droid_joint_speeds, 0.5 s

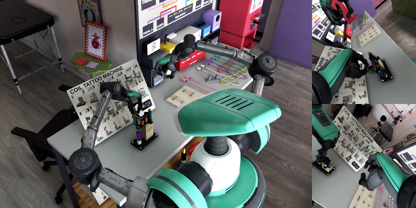R joints -26 112 57 112 99 -72 31, 472 -260 1198, -1 0 -100, 98 18 -1, 7, tips 17 31 106, 18 63 108, 7 44 74, -10 40 66, -22 39 60. L joints 99 22 -79 83 108 -67 -23, 487 -75 1102, -3 -4 -100, -11 99 -4, 0, tips 8 -37 125, 25 -55 126, 6 -44 72, -9 -40 65, -22 -39 58. Torso joints 275. Base. Camera -223 566 1950, 51 -56 -65, -74 -67 0

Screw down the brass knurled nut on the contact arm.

[0.00, 0.00, 0.00, 0.00, 0.00, 0.00, 0.00, 0.92, 0.000, 0.000, 0.000, 0.000, 0.000, 0.000, 0.000, 0.000, 0.000, 0.000, 0.000, 0.000, 0.000, 0.000, 0.000, 0.00, 0.00, 0.00, 0.00, 0.00, 0.00, 0.00, 0.91, 0.014, 0.020, -0.001, -0.015, -0.019, -0.001, 0.000, 0.000, 0.000, 0.000, 0.000, 0.000, 0.000, 0.000, 0.000, 0.000, 0.000, 0.000, 0.000]
